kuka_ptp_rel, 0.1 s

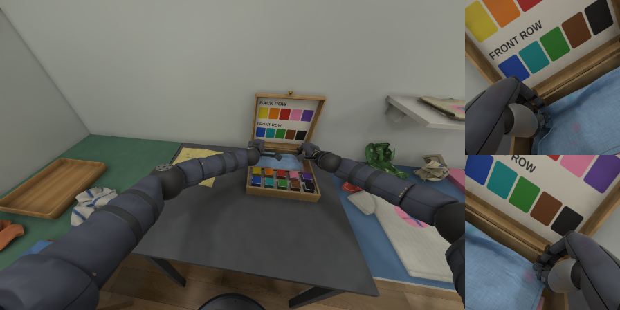R joints 70 45 -90 72 -160 22 -103, 744 -272 839, 42 15 -90, 91 0 42, 0, tips 15 47 121, 23 53 125, 5 55 125, -10 44 56, -22 42 51. L joints 70 0 -89 51 12 -39 84, 747 -87 840, 40 -20 -89, -90 10 -42, 0, tips 18 -48 121, 19 -60 127, 3 -46 121, -10 -43 56, -22 -42 51. Torso joints 652. Base. Head 5 42. Camera 133 7 1371, 74 7 -67, 9 -100 0

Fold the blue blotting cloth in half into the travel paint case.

R: PTP_REL {A1 -0.02, A2 -0.03, A3 0.00, A4 -0.10, A5 -0.01, A6 -0.07, A7 0.00}
R: SET_thumb({thumb_x 0.5, thumb_y 7.2, thumb_z -3.9})
R: SET_index({index_x -0.8, index_y -4.5, index_z -2.3})
R: SET_middle({middle_x 0.1, middle_y -4.1, middle_z -2.0})
